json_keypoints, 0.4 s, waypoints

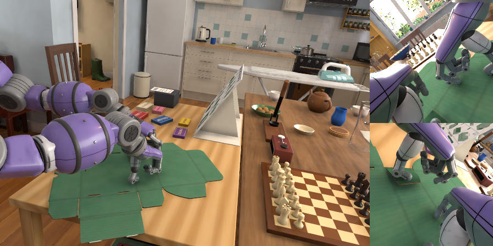R 616 -39 779, 0 1 -100, 82 57 0, 28, tips 16 17 107, 16 77 107, 6 43 75, -10 40 66. L 639 55 802, 22 -11 -97, -84 49 -25, 28, tips 18 -17 107, 16 -77 108, 6 -44 75, -10 -40 66. Base. Camera 472 -699 1230, 33 87 -36, 94 -32 11
{"right": {"points": [616.2, -39.5, 899.0, 596.3, -52.5, 779.0, 635.7, -24.9, 779.1], "thumb": [16.0, 16.8, 106.6], "index": [16.1, 76.7, 107.3], "middle": [6.2, 43.3, 74.5], "ring": [-9.8, 40.0, 66.1]}, "left": {"points": [612.5, 68.3, 918.5, 619.2, 66.9, 796.3, 659.7, 43.1, 808.4], "thumb": [18.0, -16.9, 106.5], "index": [16.0, -77.2, 107.5], "middle": [6.3, -43.6, 74.8], "ring": [-10.1, -40.3, 66.4]}, "base": [0.0, 0.0, 0.000]}

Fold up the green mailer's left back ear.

{"right": {"points": [611.8, -39.1, 892.0, 589.3, -53.4, 772.2, 631.9, -23.9, 771.9], "thumb": [18.8, 15.1, 106.6], "index": [15.1, 81.7, 109.3], "middle": [6.4, 43.3, 74.9], "ring": [-9.7, 40.1, 66.5]}, "left": {"points": [610.5, 80.0, 942.0, 616.8, 76.9, 819.7, 658.1, 53.0, 832.4], "thumb": [15.6, -15.5, 106.7], "middle": [5.8, -43.3, 74.3], "ring": [-10.1, -41.0, 65.9]}, "base": [-0.1, -0.1, 0.000]}
